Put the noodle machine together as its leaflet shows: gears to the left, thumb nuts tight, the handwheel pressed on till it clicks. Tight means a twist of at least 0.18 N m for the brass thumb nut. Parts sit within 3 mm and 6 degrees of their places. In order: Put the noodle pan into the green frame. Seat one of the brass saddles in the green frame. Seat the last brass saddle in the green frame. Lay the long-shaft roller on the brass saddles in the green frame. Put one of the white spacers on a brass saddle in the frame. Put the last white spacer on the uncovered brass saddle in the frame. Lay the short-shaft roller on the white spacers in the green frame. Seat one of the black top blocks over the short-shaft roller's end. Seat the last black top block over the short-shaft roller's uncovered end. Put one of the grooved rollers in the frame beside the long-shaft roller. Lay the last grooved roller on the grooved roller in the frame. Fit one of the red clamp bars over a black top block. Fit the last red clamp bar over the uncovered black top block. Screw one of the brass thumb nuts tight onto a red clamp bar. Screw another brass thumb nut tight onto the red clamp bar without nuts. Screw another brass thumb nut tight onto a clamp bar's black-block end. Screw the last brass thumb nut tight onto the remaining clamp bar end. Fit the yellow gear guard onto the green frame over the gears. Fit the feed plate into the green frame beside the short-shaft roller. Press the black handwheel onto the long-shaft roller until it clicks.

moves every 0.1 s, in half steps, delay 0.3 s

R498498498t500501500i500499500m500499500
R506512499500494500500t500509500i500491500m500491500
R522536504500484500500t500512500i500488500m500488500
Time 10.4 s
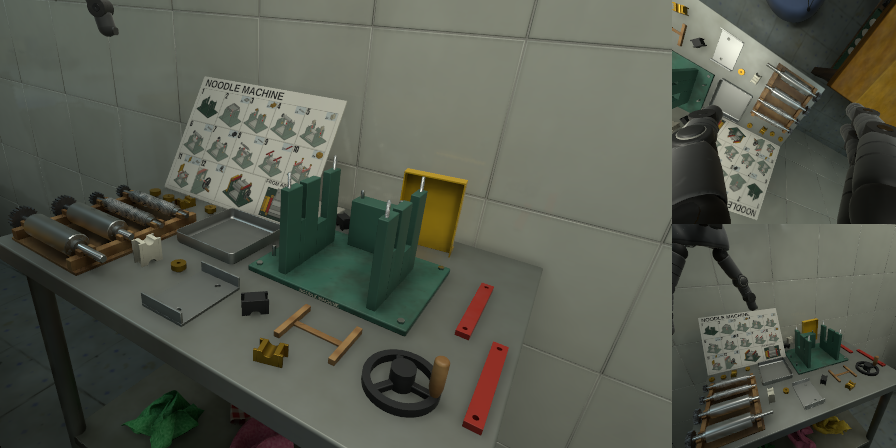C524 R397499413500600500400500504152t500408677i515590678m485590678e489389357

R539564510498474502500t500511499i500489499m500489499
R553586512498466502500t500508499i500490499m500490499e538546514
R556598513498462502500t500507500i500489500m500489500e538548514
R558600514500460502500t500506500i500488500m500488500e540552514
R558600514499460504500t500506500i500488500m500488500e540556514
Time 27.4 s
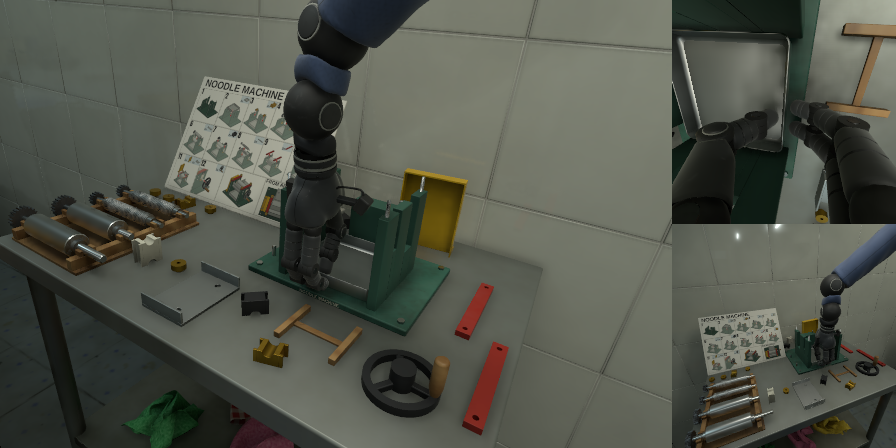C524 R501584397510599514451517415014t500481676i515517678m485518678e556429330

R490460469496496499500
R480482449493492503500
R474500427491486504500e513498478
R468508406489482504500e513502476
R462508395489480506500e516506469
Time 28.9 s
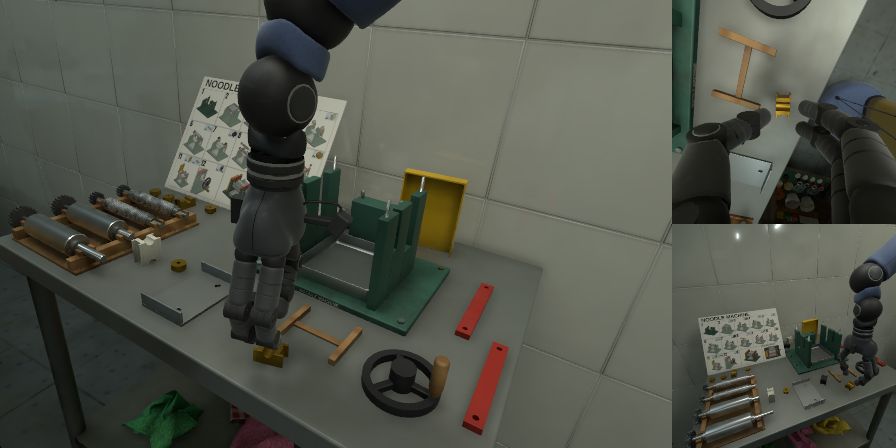C524 R487577357500600500474500403033t500472676i515527678m485527678e565429313

R500554502
R498542498
R499522496
hold
hold
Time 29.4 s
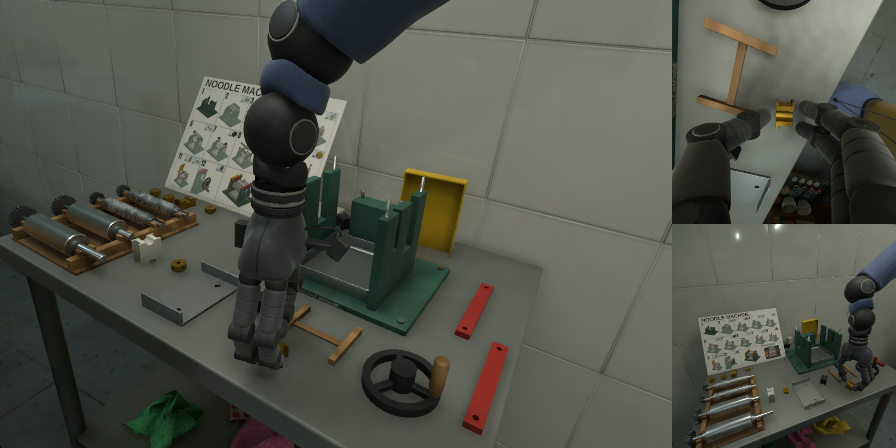C524 R487587357499600497476497403033t500472676i515527678m485527678e562433317

Rt500504500i500495500m500494499
hold
Rm500495500
Rt500504500i500495500m500496500
Rm500496500
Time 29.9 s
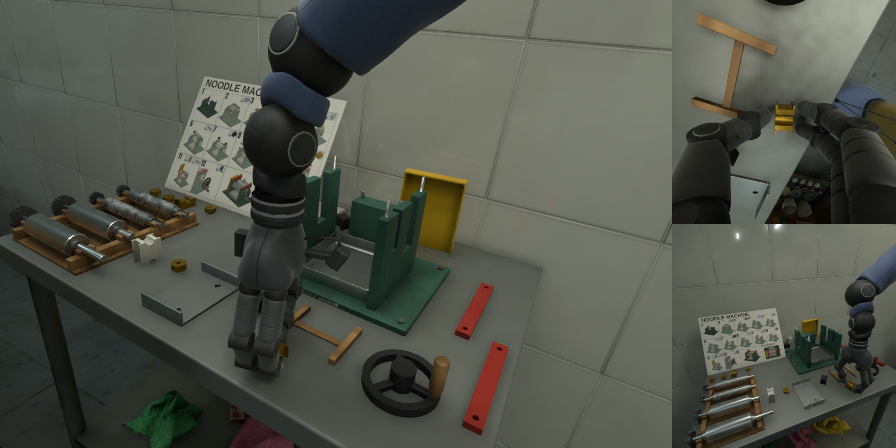C524 R487589357499600498476497403029t500474676i515525678m485524678e562435317

Rt500504501i500495500m500495500
Rt500502499i500498499m500498499
Rt500509497i500494498m500494498
Rt500515494i500489496m500489496
Rt500517493i500488495m500488495
Ri500487495m500487495
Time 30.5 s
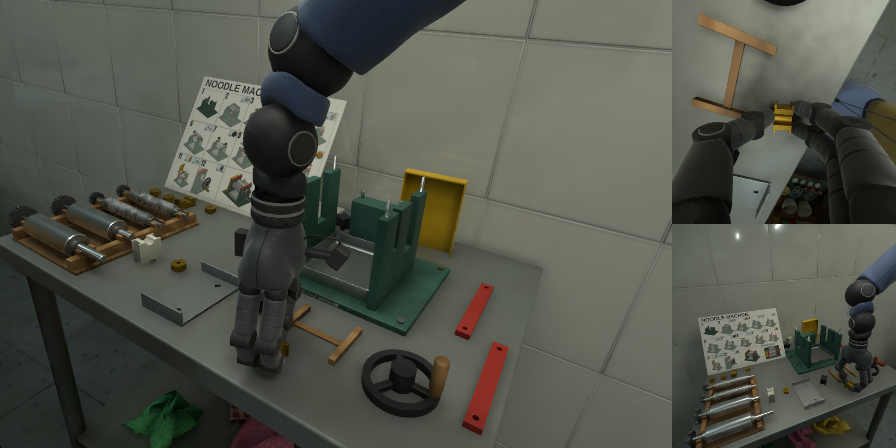C524 R487589357499600498476498403021t500477677i515520678m485520678e562435317

Rt500516494
hold
hold
R498470498
R498440500e511472484
R496412501e517458477
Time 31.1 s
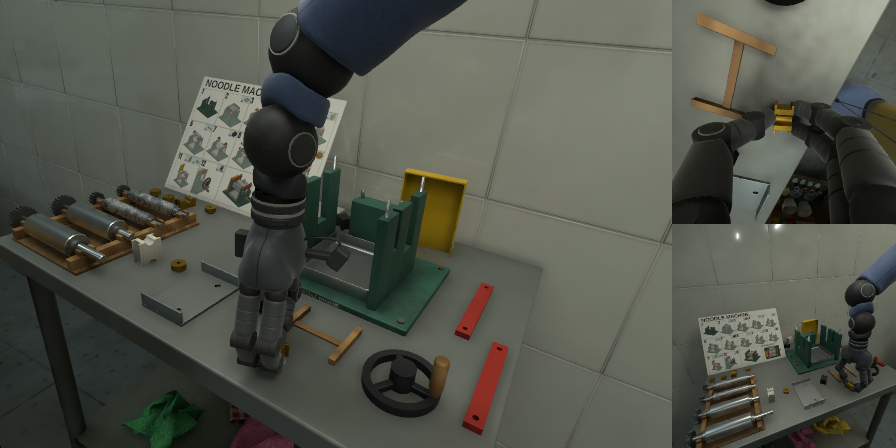C524 R488589357499600497476497403018t500478676i515519677m485519678e562435317

R498394500e518454469
R503382505498496500500e522450464
R512382513498490500500e517452465
R529396530498476498500e516458469
R547410550500462498500e512462472
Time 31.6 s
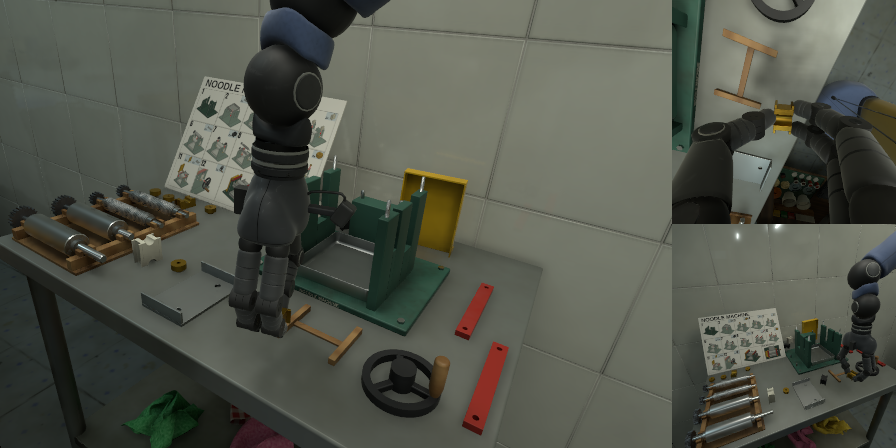C524 R488572357499600498476498403018t500478676i515519677m485519678e566427312

R564432566500452500500
R575446576498444500500
R578456579498440498500
R576454578500440498500
R575456576502440498500
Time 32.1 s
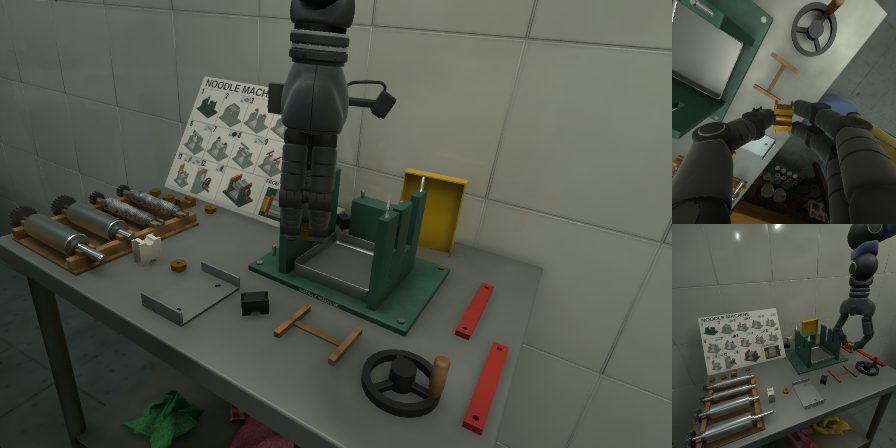C524 R496547365500600498497498400018t500478676i515519677m485519678e570415303

R577454576502440498500e493476515
R577456576500442498500
R573458576500444498500
R566476568500448498500
R554500556502458498500
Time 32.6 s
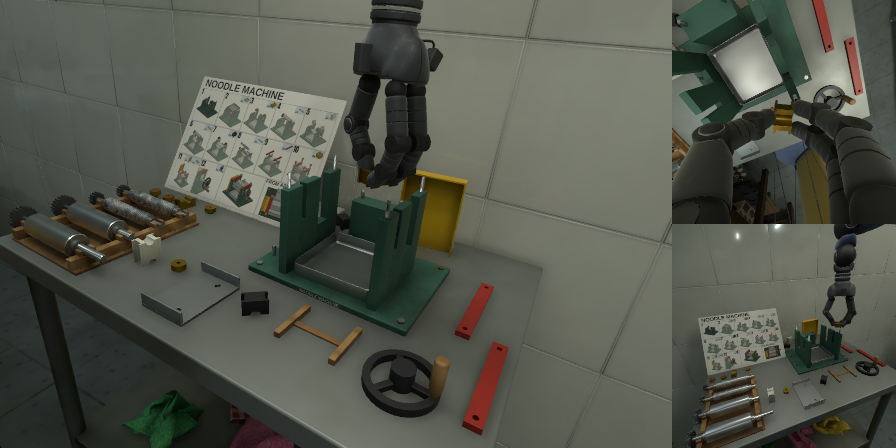C524 R520535389501600498556498417018t500478676i515519677m485519678e569410304

R531536531502474498500
R511566508e489516526
R500566498e489522522
R496548497502500498500e493520515
R497526493
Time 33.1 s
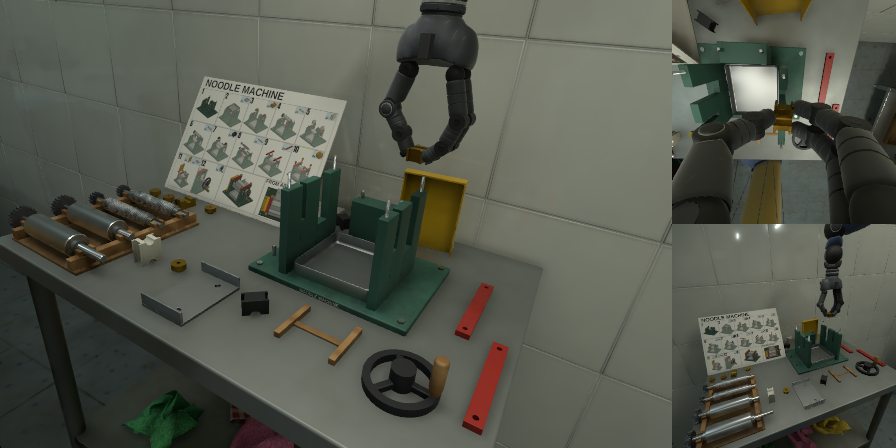C524 R536532405501600498584498446018t500478676i515519677m485519678e566408311

hold
hold
R496496497
hold
hold
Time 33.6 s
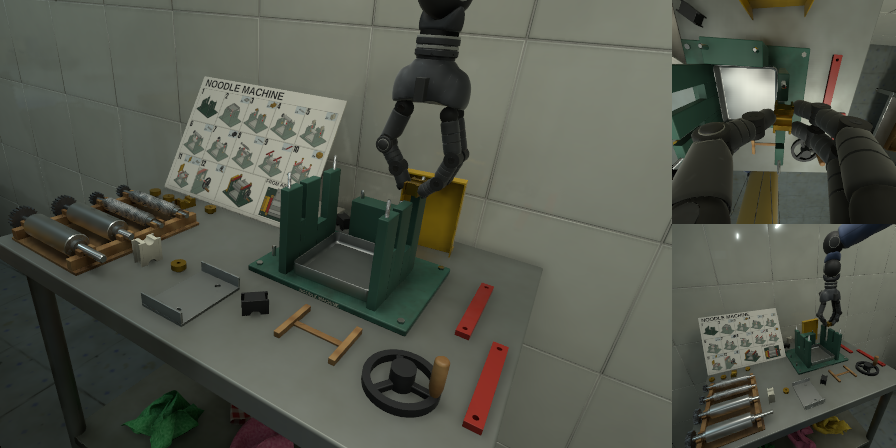C524 R536545406502600498585497448018t500478676i515519677m485519678e565411314

R496498499
R496502499502498500500
R498506502
R498506500502498500500
R498506500
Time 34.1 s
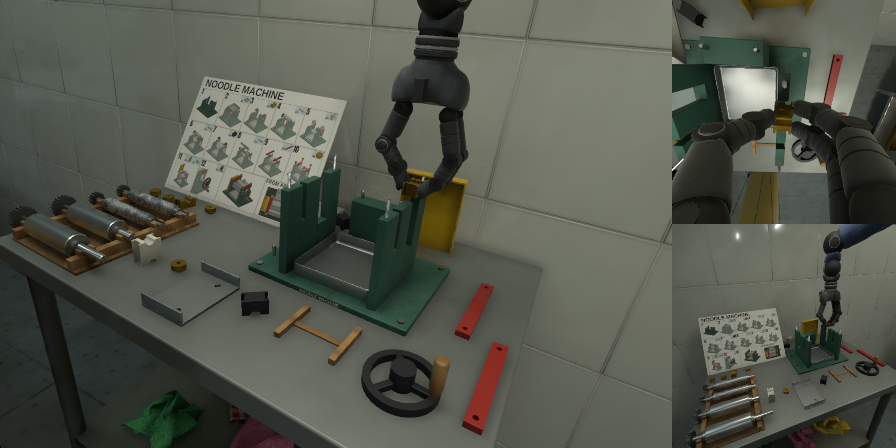C524 R536545406502600499585497448018t500478676i515519677m485519678e565411314

R498508498
R496508497
R498506498
hold
R498498500
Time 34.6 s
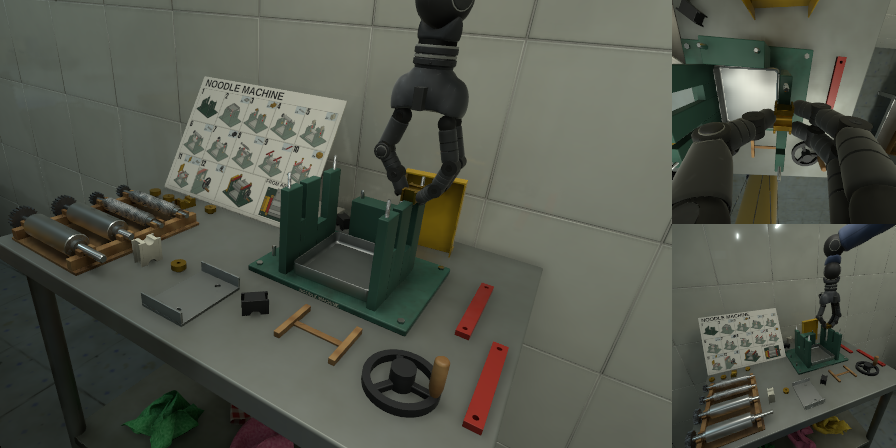C524 R536548406502600500586498449018t500478676i515519677m485519678e565412314

hold
hold
R498508500
R498528500
R498542500
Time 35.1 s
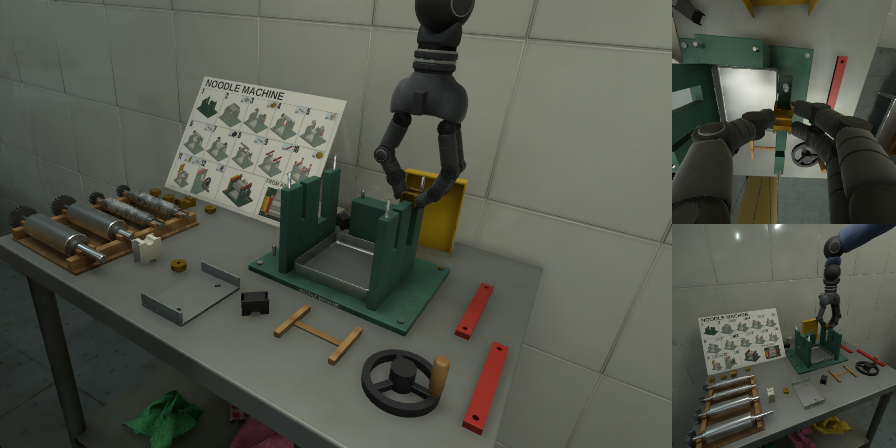C524 R536549406502600500586498449018t500478676i515519677m485519678e565413315

R498546500
R498546498
R498546498
R498544498
R498538498502500500500
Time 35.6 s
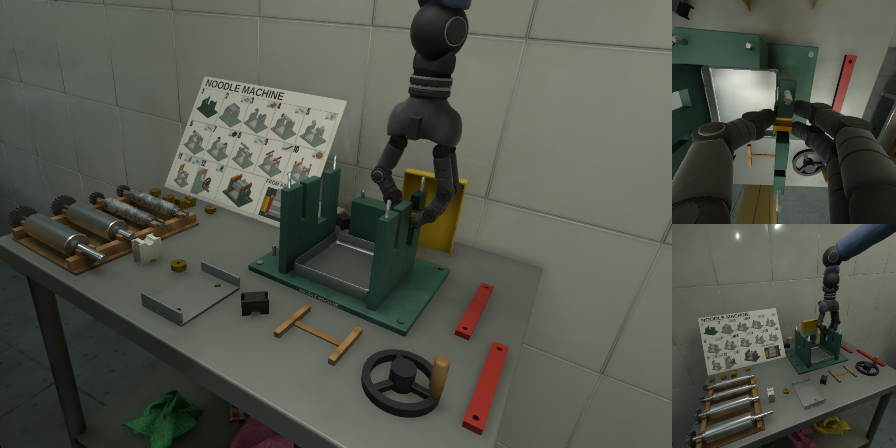C524 R536558406502600499586498449018t500478676i515519677m485519678e564417318

R498524500i500489497
R498508498
hold
hold
Rm500488496
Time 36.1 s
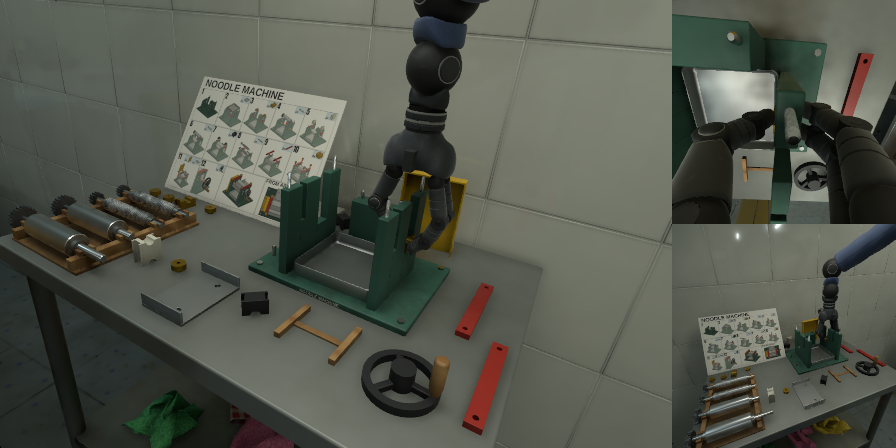C524 R536570406501600500586499449018t500478676i515519677m485519678e562422320

Rt500508497i500495498m500494498
Rt500499500i500501500m500501500
Rt500498500i500502500m500502500
Rt500497500i500503500m500503500
Rt500497500i500504500m500503500
Rt500497500m500503500
Rt500499500i500503500m500504500
Rt500499500i500502500
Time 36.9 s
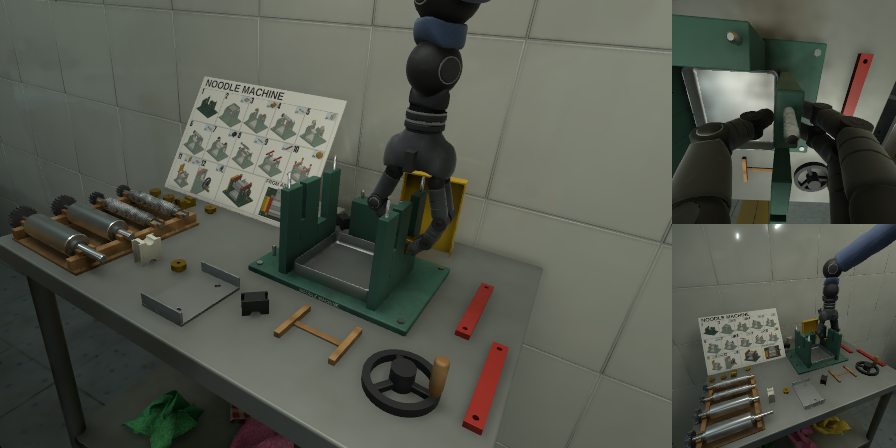C524 R536570406501600500586499449023t500475676i515522678m485521678e562422320

Ri500502500
hold
Rm500501500
hold
hold
R498470500t500499500i500501500m500501500e500484502
